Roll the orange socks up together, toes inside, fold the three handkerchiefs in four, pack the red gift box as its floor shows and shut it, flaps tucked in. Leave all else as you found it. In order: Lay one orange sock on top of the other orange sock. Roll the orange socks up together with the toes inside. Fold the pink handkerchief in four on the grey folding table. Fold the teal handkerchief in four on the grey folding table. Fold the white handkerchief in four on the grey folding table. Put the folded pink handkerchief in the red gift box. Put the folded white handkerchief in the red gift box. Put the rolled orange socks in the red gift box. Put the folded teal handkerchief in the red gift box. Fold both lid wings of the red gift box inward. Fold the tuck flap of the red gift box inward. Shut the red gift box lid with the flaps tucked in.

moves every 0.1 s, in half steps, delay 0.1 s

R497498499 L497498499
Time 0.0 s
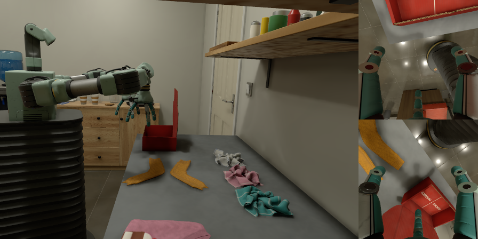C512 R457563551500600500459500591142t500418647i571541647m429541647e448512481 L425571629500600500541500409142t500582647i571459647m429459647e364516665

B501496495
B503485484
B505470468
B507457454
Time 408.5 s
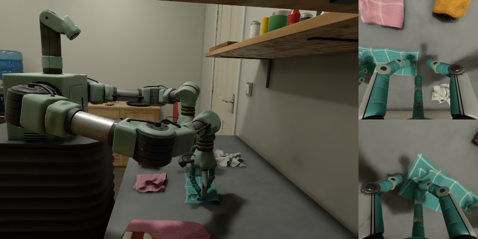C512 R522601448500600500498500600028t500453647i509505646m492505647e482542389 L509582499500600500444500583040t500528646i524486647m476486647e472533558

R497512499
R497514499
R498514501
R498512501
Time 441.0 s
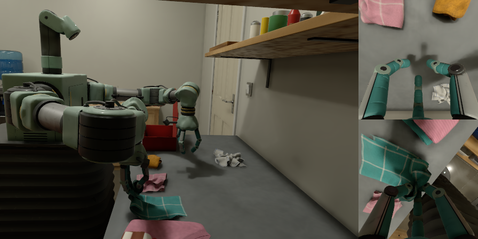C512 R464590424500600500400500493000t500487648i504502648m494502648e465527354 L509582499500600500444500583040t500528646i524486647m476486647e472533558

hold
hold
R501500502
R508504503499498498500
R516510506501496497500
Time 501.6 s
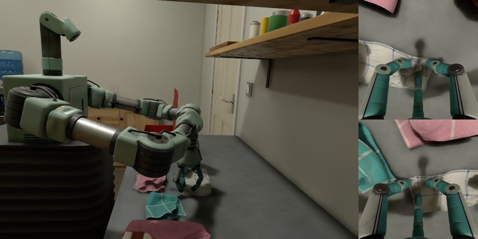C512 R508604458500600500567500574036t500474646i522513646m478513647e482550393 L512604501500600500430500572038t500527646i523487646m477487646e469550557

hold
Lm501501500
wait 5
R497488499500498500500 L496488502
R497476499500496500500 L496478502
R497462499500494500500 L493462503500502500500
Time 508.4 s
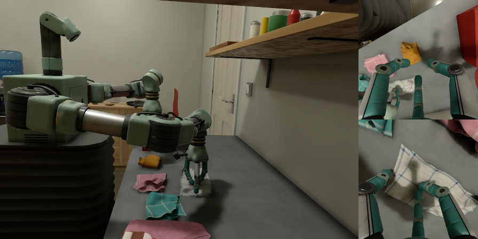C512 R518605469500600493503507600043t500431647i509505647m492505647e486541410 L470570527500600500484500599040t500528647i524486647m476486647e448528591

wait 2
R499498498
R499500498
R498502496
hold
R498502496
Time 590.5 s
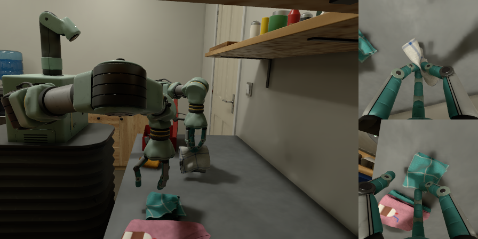C512 R485587428500600500600500500038t500439646i509505646m491505647e468509362 L516576486501600500484500599001t500515647i505498648m495498648e477525543

hold
hold
L496496502
hold
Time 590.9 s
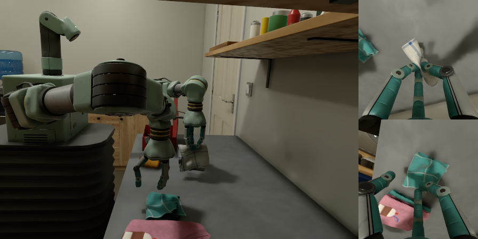C512 R485587428500600500600500500038t500439646i509505646m491505647e468509362 L515574486501600500484500599001t500515647i505498648m495498648e476524544

hold
hold
hold
hold
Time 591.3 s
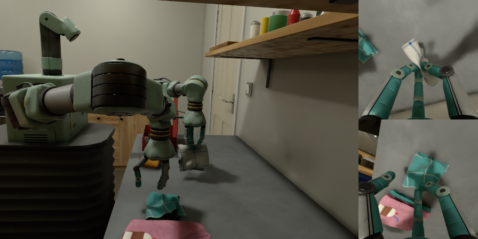C512 R485587428500600500600500500038t500439646i509505646m491505647e468509362 L515574486500600500484500599001t500515647i505498648m495498648e476524544

hold
hold
hold
hold
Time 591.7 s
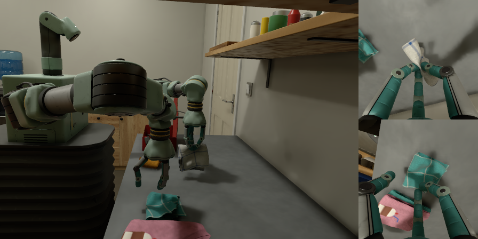C512 R485587428500600500600500500038t500439646i509505646m491505647e468509362 L515574486500600500484500599001t500515647i505498648m495498648e476524544

hold
hold
hold
hold
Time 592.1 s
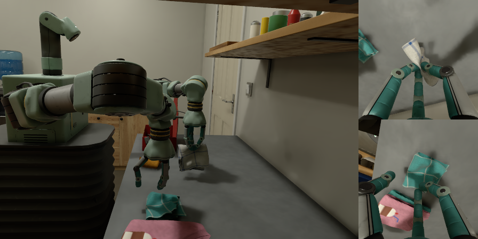C512 R485587428500600500600500500038t500439646i509505646m491505647e468509362 L515574486500600500484500599001t500515647i505498648m495498648e476524544

hold
hold
hold
L490490507
L479482512
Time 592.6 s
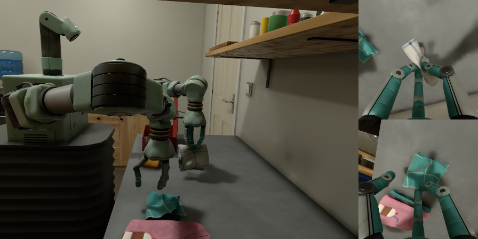C512 R485587428500600500600500500038t500439646i509505646m491505647e468509362 L515574486500600500484500599001t500515647i505498648m495498648e476524544

L464472521500502500500
L450464530
L441456539498504501500
L434452547
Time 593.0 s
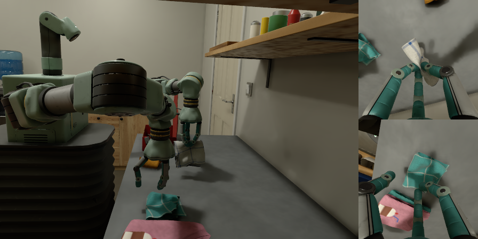C512 R485587428500600500600500500038t500439646i509505646m491505647e468509362 L511571488501600500485500599001t500515647i505498648m495498648e475522548

L431450555499504503500
L431452559
L433456565501504502500
L436462570
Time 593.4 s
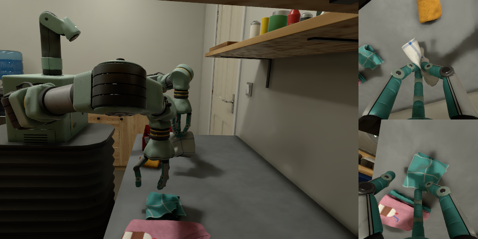C512 R485587428500600500600500500038t500439646i509505646m491505647e468509362 L501564496500600499487501599001t500515647i505498648m495498648e471518558

L438466575
L440470579500502500500
L441474581500504500500
L444476584
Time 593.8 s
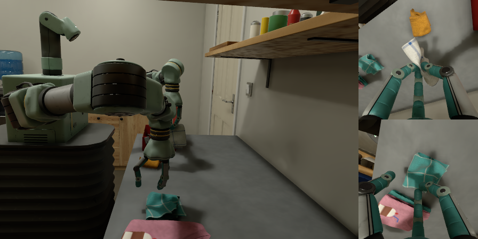C512 R485587428500600500600500500038t500439646i509505646m491505647e468509362 L492559507500600500488500599001t500515647i505498648m495498648e465515570

L447478585
L450480587501502502500
L456484589501504502500
L461486591
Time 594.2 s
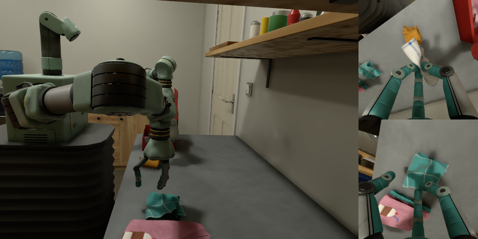C512 R485587428500600500600500500038t500439646i509505646m491505647e468509362 L483555522500600500490500599001t500515647i505498648m495498648e455514582

L467490595
L473492597500502500500
L478494599
L482496599500502500500
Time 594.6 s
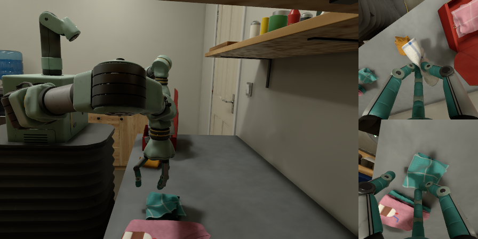C512 R485587428500600500600500500038t500439646i509505646m491505647e468509362 L479554535500600500491500600001t500515647i505498648m495498648e444513593

L484498598
L487498599
L487498599
L487498599
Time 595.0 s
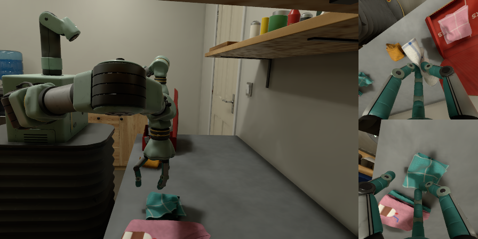C512 R485587428500600500600500500038t500439646i509505646m491505647e468509362 L477554552500600499492501600001t500515647i505498648m495498648e432514601

L489498598502502499500
L488500596
L491500593
L491500584
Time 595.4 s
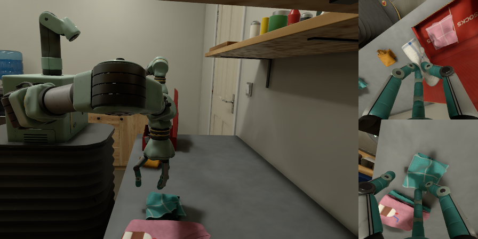C512 R485587428500600500600500500038t500439646i509505646m491505647e468509362 L475554568500600500493500600001t500515647i505498648m495498648e421515606

L491498570
L492498554
L496498533
hold
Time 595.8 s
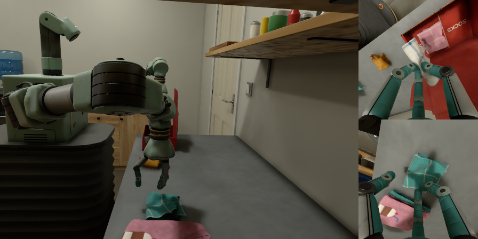C512 R485587428500600500600500500038t500439646i509505646m491505647e468509362 L474555579500600500493500600001t500515647i505498648m495498648e414516609

hold
hold
hold
hold
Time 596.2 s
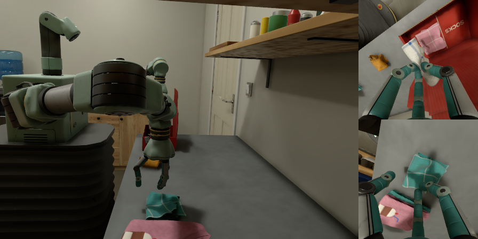C512 R485587428500600500600500500038t500439646i509505646m491505647e468509362 L474555580500600500493500600001t500515647i505498648m495498648e413516609

hold
L497496495
hold
hold
hold
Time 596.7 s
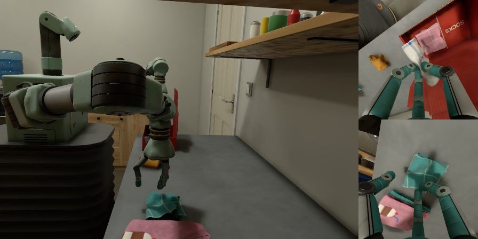C512 R485587428500600500600500500038t500439646i509505646m491505647e468509362 L474555580500600500493500600001t500515647i505498648m495498648e413516609

hold
L497504499498500501500
L497512499496500500500
L497524499493500499500
L497532499493500499500
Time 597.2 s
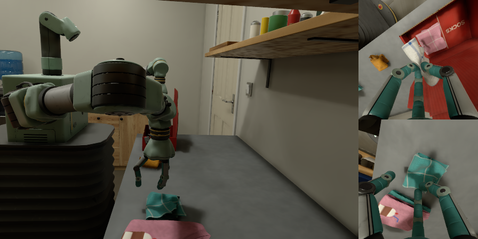C512 R485587428500600500600500500038t500439646i509505646m491505647e468509362 L474555580500600499493501600001t500515647i505498648m495498648e413516609

L495542498490500498500
L495548498488500499500
L496552497488500499500
L496552497486500498500
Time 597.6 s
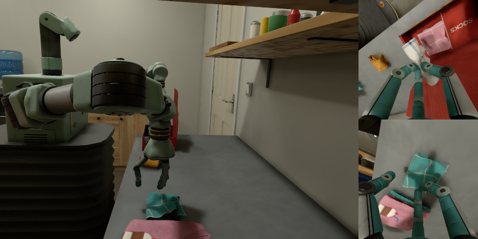C512 R485587428500600500600500500038t500439646i509505646m491505647e468509362 L474561580500600495493505600001t500515647i505498648m495498648e411520610

L497552495484500499500
L498552492483500497500
L499552489484500499500
L499552487486500498500
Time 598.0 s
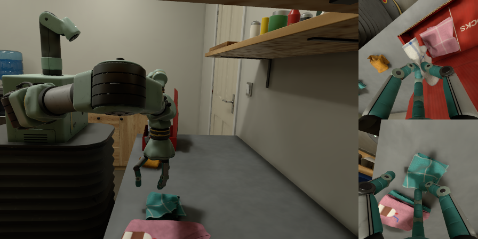C512 R485587428500600500600500500038t500439646i509505646m491505647e468509362 L474570579501599486493514599001t500515647i505498648m495498648e408524611

L499552489488500499500
L497552493
L497552499
L496550506500500500500
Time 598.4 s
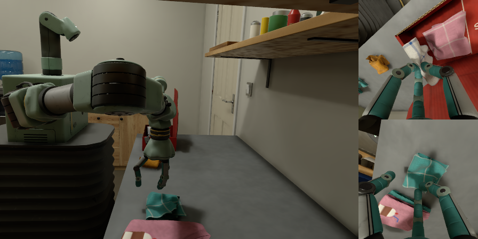C512 R485587428500600500600500500038t500439646i509505646m491505647e468509362 L474578577501598480493520598001t500515647i505498648m495498648e407527612

L496540520504500498500
L495532531506500499500
L495526540509500500500
L494526545512500501500
